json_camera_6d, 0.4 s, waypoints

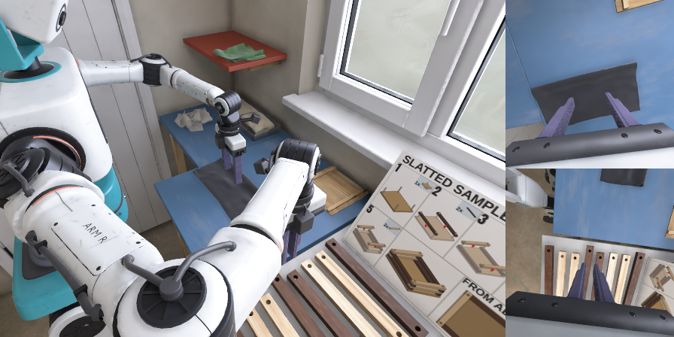R 73 186 625, 1 77 63, 85 -34 40, 17. L -69 15 978, 1 77 64, 47 56 -68, 74. Base. Camera 1452, -1 -77 -63
{"right": {"position": [0.073, 0.186, 0.625], "rotation": [-0.526, -0.536, 0.660, 0.850, -0.339, 0.403], "gripper": 0.017}, "left": {"position": [-0.069, 0.015, 0.978], "rotation": [0.882, -0.306, 0.359, 0.472, 0.557, -0.683], "gripper": 0.074}, "base": [0.000, 0.000, 0.000]}

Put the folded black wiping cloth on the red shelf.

{"right": {"position": [0.073, 0.186, 0.625], "rotation": [-0.526, -0.537, 0.660, 0.850, -0.339, 0.402], "gripper": 0.017}, "left": {"position": [-0.082, 0.050, 1.010], "rotation": [0.829, -0.359, 0.429, 0.559, 0.525, -0.642], "gripper": 0.074}, "base": [0.000, 0.000, 0.000]}
